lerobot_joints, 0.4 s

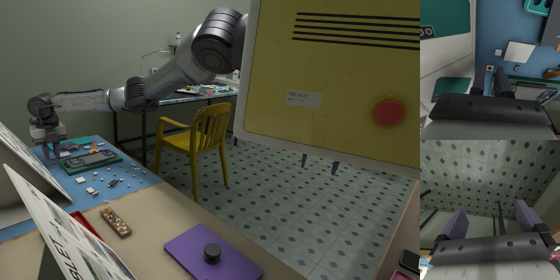R joints 81 18 -116 99 -104 64 -94, 448 -35 908, 0 0 -100, 0 -100 0, 94. L joints 41 49 122 58 -60 -82 -51, 49 832 888, 0 0 -100, 92 -39 0, 20. Torso joints 446. Base. Camera -499 28 1310, 87 34 -37, 40 -91 9
{"right_j1.pos": 80.8, "right_j2.pos": 17.6, "right_j3.pos": -115.7, "right_j4.pos": 98.5, "right_j5.pos": -104.2, "right_j6.pos": 63.7, "right_j7.pos": -93.7, "right_grip.pos": 100, "left_j1.pos": 40.7, "left_j2.pos": 49.2, "left_j3.pos": 121.7, "left_j4.pos": 57.5, "left_j5.pos": -59.8, "left_j6.pos": -81.6, "left_j7.pos": -50.5, "left_grip.pos": 21, "t1.pos": 445.6, "forward.pos": 0.0, "left.pos": 0.0, "turn_left.pos": 0.0}

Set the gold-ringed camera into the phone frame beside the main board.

{"right_j1.pos": 80.8, "right_j2.pos": 17.6, "right_j3.pos": -115.7, "right_j4.pos": 98.5, "right_j5.pos": -104.2, "right_j6.pos": 63.7, "right_j7.pos": -93.7, "right_grip.pos": 100, "left_j1.pos": 38.3, "left_j2.pos": 49.1, "left_j3.pos": 123.9, "left_j4.pos": 54.4, "left_j5.pos": -59.1, "left_j6.pos": -79.4, "left_j7.pos": -49.0, "left_grip.pos": 21, "t1.pos": 445.6, "forward.pos": 0.0, "left.pos": 0.1, "turn_left.pos": 0.0}
